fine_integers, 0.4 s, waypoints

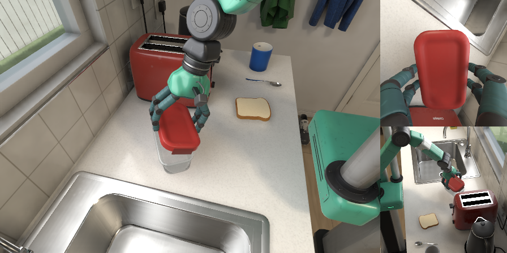R 22 531 114, -22 27 -94, -46 82 34, 92, tips 18 -56 147, 18 53 147, -18 53 147, -18 -55 147. Camera -337 397 502, 66 18 -73, 25 -97 -1
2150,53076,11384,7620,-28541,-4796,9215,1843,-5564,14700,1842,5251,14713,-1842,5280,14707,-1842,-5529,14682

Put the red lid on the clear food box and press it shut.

1755,52844,9838,7594,-28546,-4807,7644,1842,-3310,14702,1842,1699,14313,-1842,1728,14307,-1842,-1774,14382
